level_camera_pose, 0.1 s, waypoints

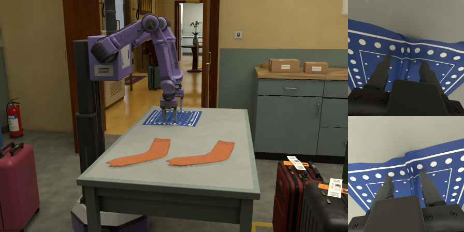R -26 508 1859, 3 99 16, -99 1 16, 53. L 11 510 2108, -3 99 -17, 99 0 -15, 57. Base. Camera 682, 0 26 97, 100 0 0
R493627715503599516401501516053 L503627777497599483599500485057 B500500500

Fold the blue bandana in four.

R492629718504598520401501517053 L501629775496598479599500484057
